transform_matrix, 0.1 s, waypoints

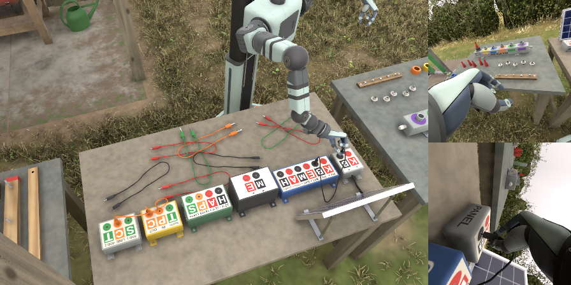R 638 -261 87, 72 -25 -65, 46 87 18, 3, tips 8 26 105, 14 46 106, 6 38 52, -9 36 47. L 346 374 252, 6 -54 -84, -99 -12 0, 14, tips 13 -20 104, 13 -58 105, 6 -37 62, -9 -34 55. Base. Camera 761 -1199 1238, -39 43 -81, 74 67 0
right matrix: -0.524 0.462 0.715 0.638 0.427 0.869 -0.248 -0.261 -0.737 0.176 -0.653 0.087; gripper: 0.003; thumb: 0.008 0.026 0.105; index: 0.014 0.046 0.106; middle: 0.006 0.038 0.052; ring: -0.009 0.036 0.047
left matrix: 0.107 -0.992 0.063 0.346 -0.833 -0.124 -0.539 0.374 0.543 0.005 -0.840 0.252; gripper: 0.014; thumb: 0.013 -0.020 0.104; index: 0.013 -0.058 0.105; middle: 0.006 -0.037 0.062; ring: -0.009 -0.034 0.055
base: 0.000 0.000 0.000

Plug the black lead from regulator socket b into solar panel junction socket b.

right matrix: -0.571 0.469 0.674 0.637 0.337 0.882 -0.328 -0.261 -0.748 0.040 -0.662 0.094; gripper: 0.006; thumb: 0.009 0.025 0.104; index: 0.013 0.054 0.105; middle: 0.006 0.038 0.054; ring: -0.009 0.035 0.048
left matrix: 0.106 -0.992 0.064 0.346 -0.832 -0.124 -0.540 0.375 0.544 0.004 -0.839 0.251; middle: 0.005 -0.037 0.062
